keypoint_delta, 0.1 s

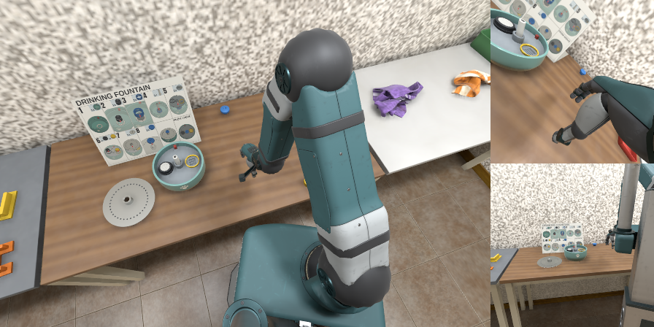R 15 781 412, 0 100 -1, -37 1 93, 78, tips 15 1 125, 21 93 126, 4 94 125. Base. Camera 923, 0 88 47, 100 0 0

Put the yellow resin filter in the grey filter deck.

R559508497491500492513500509t500500500i500500500m500500500 B500500500
